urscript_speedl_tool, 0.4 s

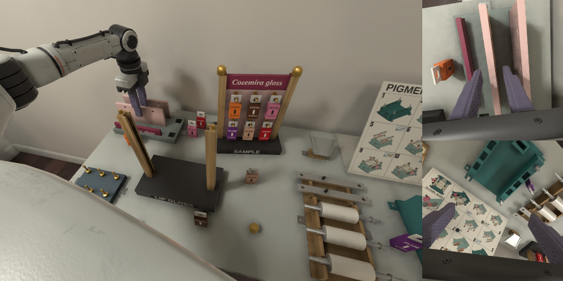R 630 229 85, -4 94 34, -95 7 -29, 128. L -268 465 563, -8 100 1, 22 1 98, 36. Base. Head 28 49. Camera 558, 0 75 66, 100 0 0

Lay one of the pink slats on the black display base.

speedl(in_tool([0.000, 0.000, 0.000, 0.00, 0.00, 0.00]), a=5) # right
rq_move(0) # right
speedl(in_tool([0.000, 0.000, 0.000, 0.00, 0.00, 0.00]), a=5) # left
rq_move(255) # left
set_base([0.000, 0.000, 0.000])
set_head([0.00, 0.00])
